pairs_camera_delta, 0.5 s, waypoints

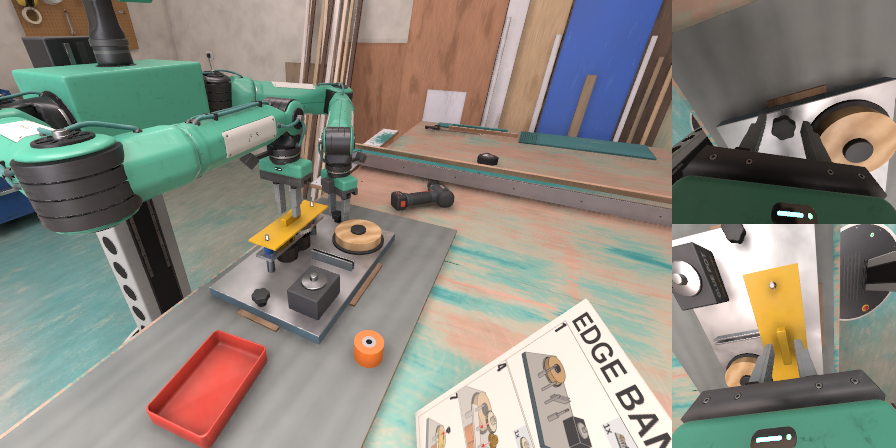R -108 -34 760, 0 86 50, -87 -24 42, 30. L 8 -31 939, 1 86 51, 57 42 -71, 51. Base. Camera 1317, -1 -86 -51

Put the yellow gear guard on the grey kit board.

R: position x=+0 y=+15 z=+9 rotation rx=+0.2 ry=+0.1 rz=-0.2 | L: position x=-1 y=+1 z=-1 rotation rx=+0.0 ry=+0.0 rz=-0.1 | base forward=+0 left=+0 turn_left=+0.0
